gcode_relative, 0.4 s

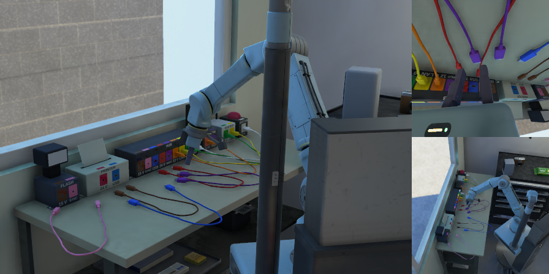R 524 275 58, 7 25 -97, -97 26 0, 27. Base. Camera -1134 526 651, 94 -17 -29, -18 -98 1

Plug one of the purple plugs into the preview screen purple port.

G91 G1 X-1.8 Y0.0 Z-0.5 A0.0 B-0.3 C0.4 S27.4
